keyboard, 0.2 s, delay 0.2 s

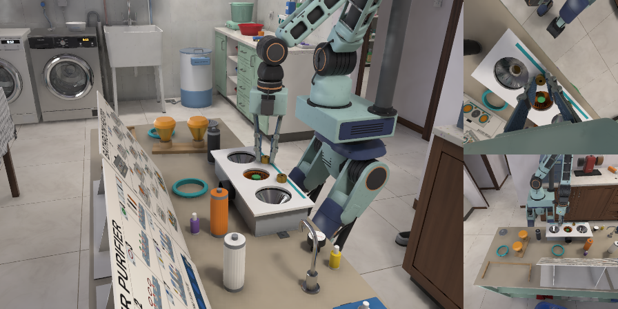R 102 442 991, 0 100 0, 99 0 -16, 23. Base. Camera 1361, 1 41 91, 100 -2 0

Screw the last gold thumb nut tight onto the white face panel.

> x12
